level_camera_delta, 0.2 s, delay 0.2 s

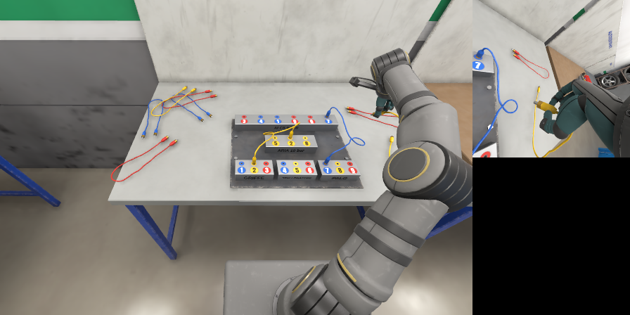R 457 436 538, 10 99 -11, 81 -1 58, 4, tips 14 27 90, 16 48 91, 6 38 53. Base. Head 0 50. Camera 651, 0 77 64, 100 0 0

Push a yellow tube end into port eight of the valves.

R453501468473452470496t501505498i501494497m500500500 B500500500
